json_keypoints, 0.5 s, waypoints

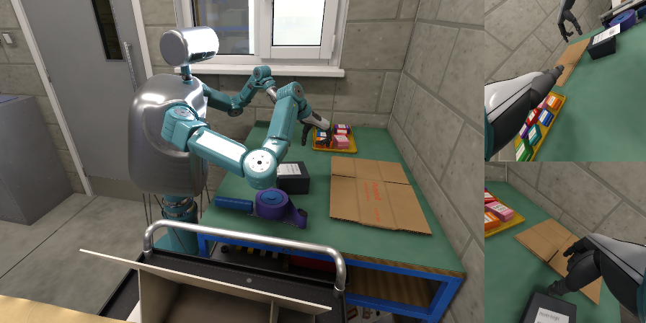R 573 -186 982, 4 19 -98, 97 -25 -1, 51, tips 15 6 126, 19 92 127, 5 52 108. L 503 160 966, 5 -11 -99, -63 77 -12, 30, tips 56 -104 75, 27 -143 97, 4 -153 102. Base. Camera 249 -1041 1409, 5 87 -49, 100 -8 -3
{"right": {"points": [568.6, -209.2, 1099.3, 538.4, -177.4, 982.0, 607.5, -195.2, 981.2], "thumb": [15.2, 5.6, 126.2], "index": [19.2, 91.7, 127.3], "middle": [5.3, 52.2, 107.6]}, "left": {"points": [497.8, 173.1, 1085.3, 487.9, 178.7, 963.4, 518.9, 140.6, 969.1], "thumb": [56.1, -103.6, 74.6], "index": [26.5, -143.2, 96.9], "middle": [3.9, -153.1, 101.6]}, "base": [0.0, 0.0, 0.000]}

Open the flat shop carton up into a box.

{"right": {"points": [568.6, -209.2, 1099.1, 529.4, -175.1, 982.0, 616.6, -197.6, 980.8], "thumb": [15.1, -9.4, 123.7], "index": [15.2, 104.5, 124.1], "middle": [5.9, 43.3, 74.4]}, "left": {"points": [497.9, 173.1, 1085.2, 487.9, 178.7, 963.2, 518.9, 140.6, 968.9], "thumb": [56.0, -103.8, 74.4], "index": [26.4, -142.9, 97.5], "middle": [3.9, -152.7, 102.0]}, "base": [0.0, 0.1, 0.000]}
